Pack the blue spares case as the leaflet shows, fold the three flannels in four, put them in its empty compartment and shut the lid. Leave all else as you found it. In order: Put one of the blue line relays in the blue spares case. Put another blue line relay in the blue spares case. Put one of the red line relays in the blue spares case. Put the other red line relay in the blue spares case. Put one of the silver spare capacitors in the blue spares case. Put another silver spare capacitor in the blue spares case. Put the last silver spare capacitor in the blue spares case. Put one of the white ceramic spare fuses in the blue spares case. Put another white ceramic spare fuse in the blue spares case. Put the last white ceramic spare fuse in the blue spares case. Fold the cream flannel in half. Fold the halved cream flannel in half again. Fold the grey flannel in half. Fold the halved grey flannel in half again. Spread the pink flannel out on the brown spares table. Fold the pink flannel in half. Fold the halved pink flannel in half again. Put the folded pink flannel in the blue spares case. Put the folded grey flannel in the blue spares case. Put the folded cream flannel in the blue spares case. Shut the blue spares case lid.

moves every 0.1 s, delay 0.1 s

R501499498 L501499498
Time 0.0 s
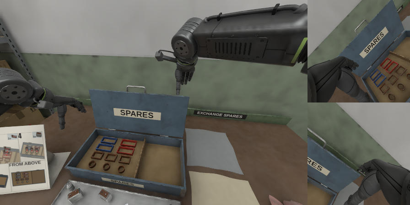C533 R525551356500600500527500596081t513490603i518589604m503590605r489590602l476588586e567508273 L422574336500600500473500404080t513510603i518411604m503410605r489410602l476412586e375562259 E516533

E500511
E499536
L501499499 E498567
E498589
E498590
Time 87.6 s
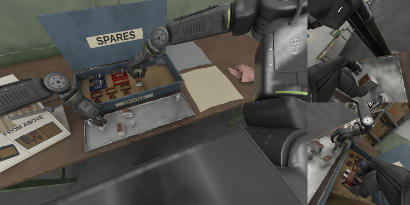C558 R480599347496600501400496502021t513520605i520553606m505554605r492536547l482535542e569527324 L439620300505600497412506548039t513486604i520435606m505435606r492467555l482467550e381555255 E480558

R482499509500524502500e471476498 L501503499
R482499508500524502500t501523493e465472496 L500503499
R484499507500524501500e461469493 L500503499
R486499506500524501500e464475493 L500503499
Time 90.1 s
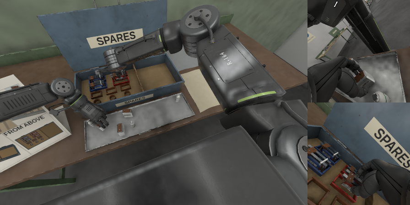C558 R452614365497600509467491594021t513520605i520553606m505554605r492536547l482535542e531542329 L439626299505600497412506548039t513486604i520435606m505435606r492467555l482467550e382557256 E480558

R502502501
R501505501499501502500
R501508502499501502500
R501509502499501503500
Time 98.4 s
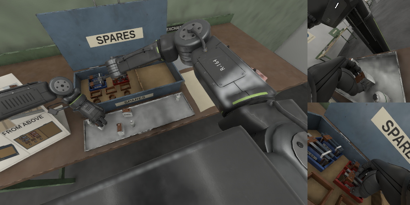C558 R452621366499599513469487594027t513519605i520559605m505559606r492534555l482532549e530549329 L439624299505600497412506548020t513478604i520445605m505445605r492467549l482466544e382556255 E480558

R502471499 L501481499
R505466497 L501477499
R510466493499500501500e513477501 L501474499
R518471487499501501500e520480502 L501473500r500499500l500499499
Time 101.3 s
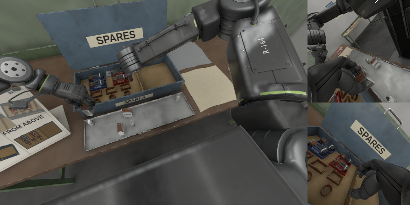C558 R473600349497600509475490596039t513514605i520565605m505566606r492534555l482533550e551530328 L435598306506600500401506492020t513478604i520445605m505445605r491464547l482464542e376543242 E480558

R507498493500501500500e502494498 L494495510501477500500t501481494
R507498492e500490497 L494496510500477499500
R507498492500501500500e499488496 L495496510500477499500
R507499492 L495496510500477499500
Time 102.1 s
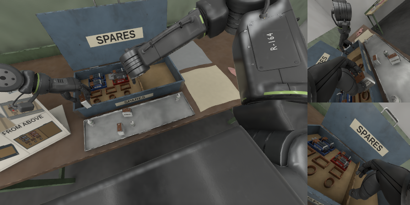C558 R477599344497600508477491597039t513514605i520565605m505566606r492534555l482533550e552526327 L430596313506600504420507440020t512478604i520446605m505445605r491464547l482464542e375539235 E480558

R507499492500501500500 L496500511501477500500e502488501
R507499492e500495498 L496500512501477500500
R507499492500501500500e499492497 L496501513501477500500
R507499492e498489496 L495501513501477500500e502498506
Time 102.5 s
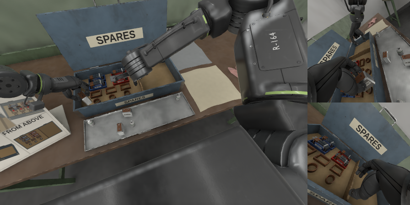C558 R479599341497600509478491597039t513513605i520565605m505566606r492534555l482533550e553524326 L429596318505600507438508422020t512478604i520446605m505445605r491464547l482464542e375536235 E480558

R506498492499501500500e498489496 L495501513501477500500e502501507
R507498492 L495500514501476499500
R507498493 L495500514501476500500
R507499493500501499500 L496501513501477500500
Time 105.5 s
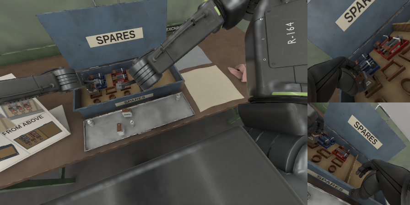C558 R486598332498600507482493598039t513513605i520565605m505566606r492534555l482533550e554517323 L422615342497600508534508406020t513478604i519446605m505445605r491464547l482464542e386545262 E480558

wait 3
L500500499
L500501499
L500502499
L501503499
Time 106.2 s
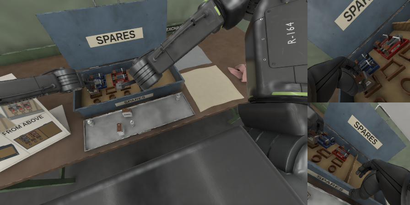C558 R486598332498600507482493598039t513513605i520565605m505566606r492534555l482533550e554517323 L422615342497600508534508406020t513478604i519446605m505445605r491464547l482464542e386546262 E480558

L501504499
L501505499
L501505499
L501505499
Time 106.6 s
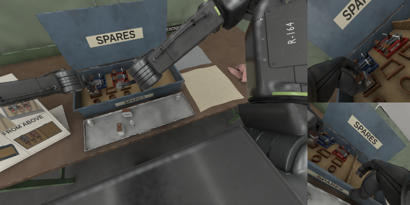C558 R486598332498600507482493598039t513513605i520565605m505566606r492534555l482533550e554517323 L422617342497600508534508406020t513478604i519446605m505445605r491464547l482464542e386547262 E480558

L501505499
L500504499
L500504499
L500503499
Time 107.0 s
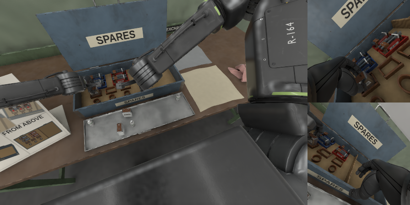C558 R486598332498600507482493598039t513513605i520565605m505566606r492534555l482533550e554517323 L422619342497600508534508406020t513478604i519446605m505445605r491464547l482464542e386548263 E480558

hold
L501501500t501480494
hold
hold
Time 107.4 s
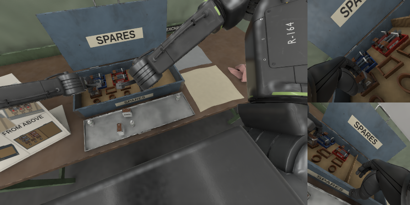C558 R486598332498600507482493598039t513513605i520565605m505566606r492534555l482533550e554517323 L422620342497600508534508406020t513478604i519446605m505445605r491464547l482464542e386548263 E480558

hold
Lt502485496i499508498m500507498
Lt501495499i500503499m500502499
Lt500501500i500499500m500499500
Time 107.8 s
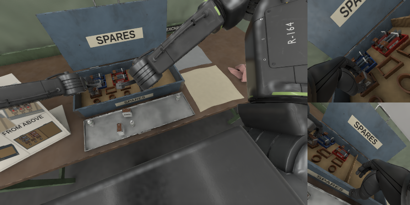C558 R486598332498600507482493598039t513513605i520565605m505566606r492534555l482533550e554517323 L422620342497600508534508406020t512478604i519446605m505445605r491464547l482464542e386548263 E480558

Lt500501500i500499500m500499500
Lt500501500i500498500m500498500
Lt500502500i500498500m500498500
Lt500502500i500497500m500497500
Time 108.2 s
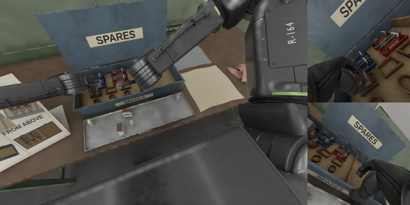C558 R486598332498600507482493598039t513513605i520565605m505566606r492534555l482533550e554517323 L422620342497600508534508406024t512480604i520444605m505443605r491464547l482464542e386548263 E480558

Li500498500m500498500
Lr500500501l500500501
Lt501500500i500499500r501503503l501502503
Lr500502505l501503504
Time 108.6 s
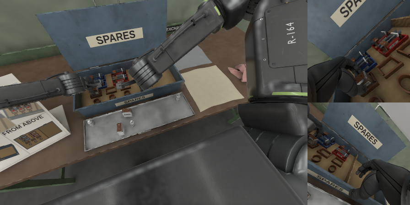C558 R486598332498600507482493598039t513513605i520565605m505566606r492534555l482533550e554517323 L422620342497600508534508406028t512482604i520441605m505441605r491464547l481464543e386548263 E480558

Lr500501503l500501503
Lr500500502l500500502
Lt500499500r500499503l500500501
Lr500499503l500500501
L500496499r500499503l500500501
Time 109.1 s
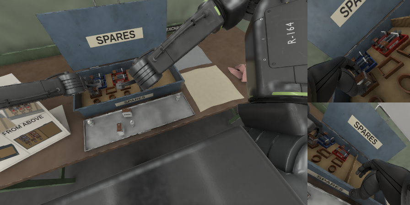C558 R486598332498600507482493598039t513513605i520565605m505566606r492534555l482533550e554517323 L422620342497600508534508406028t513481604i520441605m505441605r492466553l482467547e386548263 E480558

L500490499r500500502l500500501
L501480499l500500501
L501470499l500500501
L500465496500502500500l500500501e497480493
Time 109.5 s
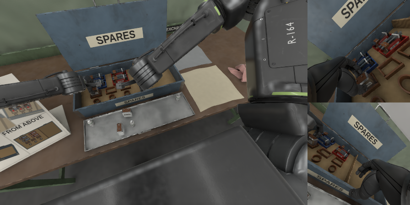C558 R486598332498600507482493598039t513513605i520565605m505566606r492534555l482533550e554517323 L422617342497600508534508406028t513481604i520441605m505441605r492466555l482467548e386547262 E480558

L498466491500506500500l501501502
L496472484500511500500l501500501
L495480478500517500500l501500501
L494487474499521500500
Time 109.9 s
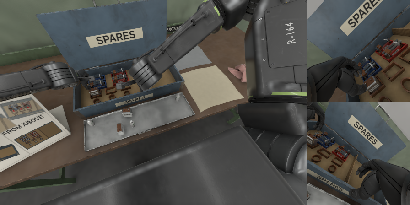C558 R486598332498600507482493598039t513513605i520565605m505566606r492534555l482533550e554517323 L421607340497600508529509405028t513481604i520441605m505441605r492466555l482467550e384541258 E480558

L493490472499523500500
L493491471499523500500
L493490470499523500500
L493490470499524500500
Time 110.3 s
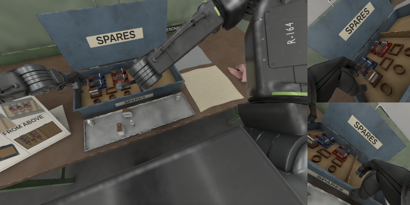C558 R486598332498600507482493598039t513513605i520565605m505566606r492534555l482533550e554517323 L419603332499600508506508400028t513481604i520441605m505441605r492466555l482467550e378540246 E480558

L493490470499524500500e491494464
L493490473500522500500
L495491476500520500500
L496493480500516500500
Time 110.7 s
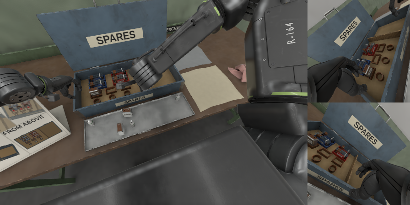C558 R486598333498600507482493598039t513513605i520565605m505566606r492534555l482533550e554517323 L416600321501600507476507403028t513481604i520441605m505441605r492466555l482467550e374538231 E480558

L497494484499513500500
L499496489499509500500
hold
L501499498500502500500
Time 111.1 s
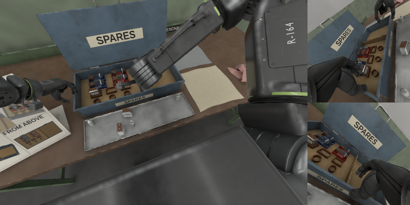C558 R486598333498600507482493598039t513513605i520565605m505566606r492534555l482533550e554517323 L415598317502600507464507407028t513481604i520441605m505441605r492466555l482467550e373539227 E480558

L501499499
hold
hold
R496501493499501500500
R490504488499502500500e477495498
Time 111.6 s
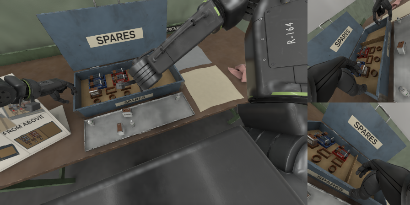C558 R486598333498600507482493598039t513513605i520565605m505566606r492534555l482533550e554517323 L415598316502600507462507408028t513481604i520441605m505441605r492466555l482467550e373539227 E480558

R481507480499504500500e458489494
R474510474499506500500e442484488
R467512468499508500500e434492487
R465515465499509500500e434502488
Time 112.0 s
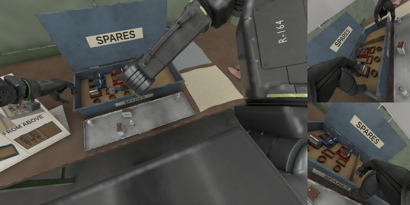C558 R481600327498600506485494599039t513513605i520565605m505566606r492534555l482533550e543514322 L415598316502600507462507408028t513481604i520441605m505441605r492466555l482467550e373539226 E480558

R469520468e441509489
R477524475e453514492
R485524483e467515495
R491520489
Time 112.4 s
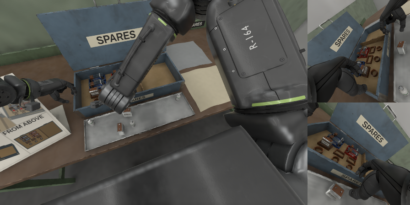C558 R470608317499600505493495600039t513513605i520565605m505566606r492534555l482533550e521516318 L415598316503600507462507408028t513481604i520441605m505441605r492466555l482467550e374539227 E480558

R496513494
hold
hold
hold
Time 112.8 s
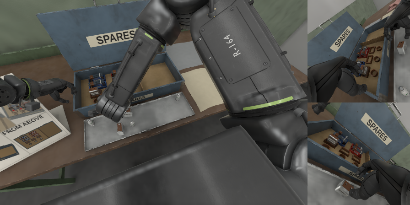C558 R468612315499600505493495600039t513513605i520565605m505566606r492534555l482533550e518519317 L415598316502600507462507408028t513481604i520441605m505441605r492466555l482467550e374539227 E480558

hold
R501499499500501500500
R501500499
R501502500
R501506500
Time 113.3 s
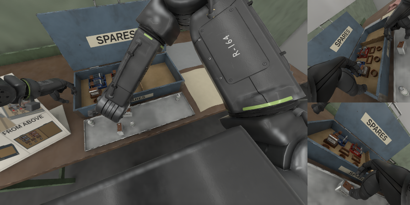C558 R468612315499600505494495600039t513513605i520565605m505566606r492534555l482533550e518519318 L415598316502600507462507408028t513481604i520441605m505441605r492466555l482467550e374539227 E480558

R502511500e499513506
R502515500e498517507
R502519500e497520507
R502521500e498524508
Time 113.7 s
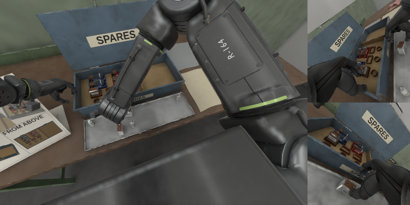C558 R468616315499600505494495600039t513513605i520565605m505566606r492534555l482533550e517522319 L415598316503600507462507408028t513481604i520441605m505441605r492466555l482467550e374539227 E480558

R502521500
R502518500500499500500
R502514500
R502510499e501515505
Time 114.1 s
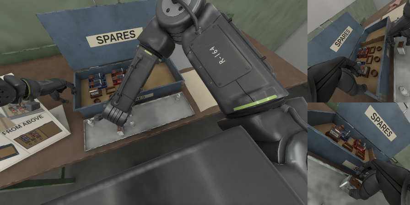C558 R468622315499600505494495600039t513513605i520565605m505566606r492534555l482533550e516529321 L415598316502600507462507408028t513481604i520441605m505441605r492466555l482467550e374539227 E480558

hold
R501503499
hold
R501500500
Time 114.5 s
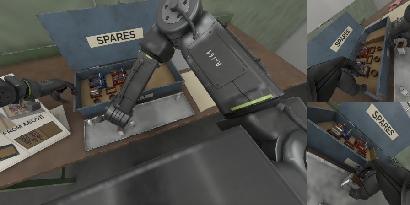C558 R468625315499600505493495600039t513513605i520565605m505566606r492534555l482533550e516533322 L415598316503600507462507408028t513481604i520441605m505441605r492466555l482467550e373539227 E480558

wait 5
R502499500
hold
hold
hold
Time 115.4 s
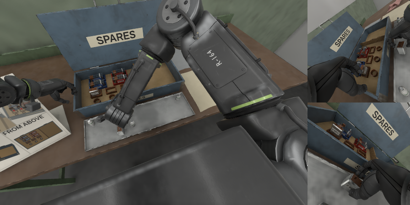C558 R468625315499600505493495600039t513513605i520565605m505566606r492534555l482533550e517533322 L415598316502600507462507408028t513481604i520441605m505441605r492466555l482467550e374539227 E480558

hold
Rt500508500i500495500m500494500
hold
Rt500508500i500495500m500494500
Rt500506499i500495500m500494499
Rt500506500i500495500m500494500
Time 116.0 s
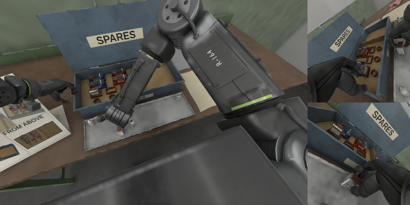C558 R468625315499600505493495600027t513520605i520560605m505560606r492534555l482533550e517533322 L415598316502600507462507408028t513481604i520441605m505441605r492466555l482467550e374539227 E480558

Rt500502500i500495500m500494500
Ri500499500m500499500
Rt500509497i499497499m500496498r500500499l500500499
Rt501518494i499494498m499493496r500500497l500500498
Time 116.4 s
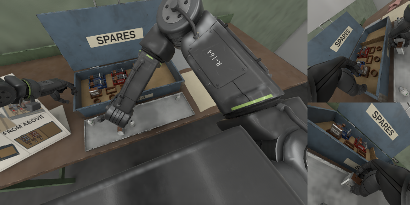C558 R468625315499600505493495600023t513522605i520557606m506557606r492534555l482533550e517533322 L415598316502600507462507408028t513481604i520441605m505441605r492466555l482467550e374539227 E480558

Rt502522492i499490497m499490495l501500498
Rt502520493l501500498
R501499499t502520493i499489497m500489496r500500498l501501498
Rr500500498l500500498
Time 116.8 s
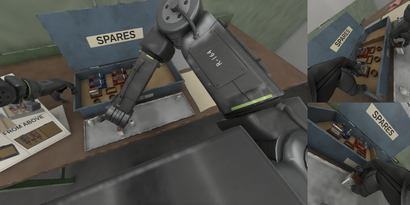C558 R468625315499600505493495600020t513524604i520557605m505556605r492534553l483533547e517533322 L415598316502600507462507408028t513481604i520441605m505441605r492466555l482467550e374539227 E480558

Rr500500498l500500498
hold
Rr500500498l500500498
R501498499
R501491499e500490497
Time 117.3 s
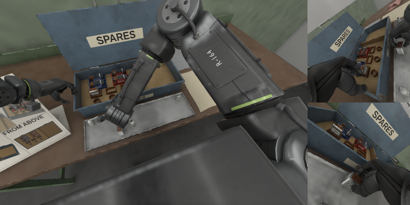C558 R468625315499600505493495600020t513524604i520556605m506556605r492534549l482533544e517533322 L415598316502600507462507408028t513481604i520441605m505441605r492466555l482467550e374539227 E480558

R501482500r499501498l500501499e501480494
R501469500e503468490
R502458500e510459489 L501499499
R501448503e513449483
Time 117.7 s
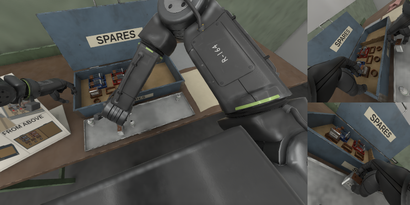C558 R468618315499600505493495600020t513524604i520556605m506556605r491535548l482534543e517527321 L415598316502600507462507408028t513481604i520441605m505441605r492466555l482467550e374539227 E480558

R500446509500499500500e519450483
R496458525501495500500e524467492
R493474542502491500500e530490506
R491487556502488501500e533511517
